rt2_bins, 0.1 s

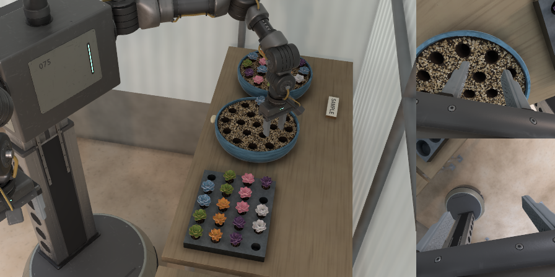R 481 -411 485, 0 0 -100, 0 -100 0, 110. L 498 500 130, 0 0 -100, -29 -96 0, 51. Base. Camera 1128 -640 1289, -45 57 -69, 77 64 2

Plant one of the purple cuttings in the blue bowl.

0 128 128 128 128 128 128 0 136 112 126 128 128 128 136 128 128 128
